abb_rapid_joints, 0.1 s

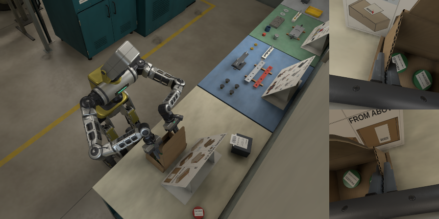R joints 75 34 -61 103 -130 96 59, 551 -147 159, 56 -2 -83, -5 -100 -1, 2. L joints 77 22 -70 101 -136 96 72, 540 57 138, 60 2 -80, 6 -100 2, 2. Torso joints 381. Base. Camera 877 -606 1444, -33 47 -82, 77 64 6
T_ROB_R: MoveAbsJ [74.6,34.0,-61.1,103.0,-129.6,96.1,59.4], vmax, fine, tool0;
T_ROB_R: g_MoveTo 2.0;
T_ROB_L: MoveAbsJ [76.6,21.9,-70.1,100.9,-135.9,96.0,71.8], vmax, fine, tool0;
T_ROB_L: g_MoveTo 2.2;
Set_torso [381.1];
Set_base [0.0,0.0,0.0];

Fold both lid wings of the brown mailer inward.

T_ROB_R: MoveAbsJ [70.2,38.2,-63.2,113.1,-139.4,91.7,65.4], vmax, fine, tool0;
T_ROB_R: g_MoveTo 0.0;
T_ROB_L: MoveAbsJ [73.9,24.2,-74.5,108.6,-146.9,94.0,77.8], vmax, fine, tool0;
T_ROB_L: g_MoveTo 0.0;
Set_base [0.2,0.0,0.0];
